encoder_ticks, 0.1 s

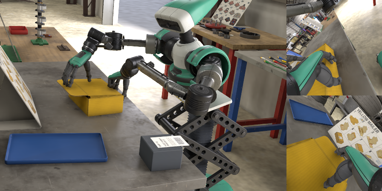R joints 105 25 -72 90 66 -76 35, 621 14 107, 0 0 -100, 87 49 0, 96, tips 15 -12 123, 21 106 124, 4 107 125, -12 107 122, -28 103 103. L joints 90 58 -68 126 93 -59 -11, 446 48 54, 4 -9 -100, -24 97 -10, 55, tips 15 -11 124, 24 -82 126, 7 -82 125, -10 -40 66, -21 -39 59. Torso joints 117. Base. Camera 1019 1712 688, -36 -87 -34, -93 35 9
3238,2335,1226,3072,2802,1188,2441,96,15,-12,123,21,106,124,4,107,125,-12,107,122,-28,103,103,3075,2702,1279,3482,3111,1371,1920,55,15,-11,124,24,-82,126,7,-82,125,-10,-40,66,-21,-39,59,117,0,0,2048

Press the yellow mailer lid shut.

3238,2320,1218,3051,2789,1175,2474,96,15,-12,123,21,106,125,4,107,125,-12,108,122,-28,104,103,3074,2698,1276,3477,3112,1367,1921,55,15,-12,124,24,-82,126,6,-82,125,-11,-40,67,-21,-39,59,117,0,0,2048
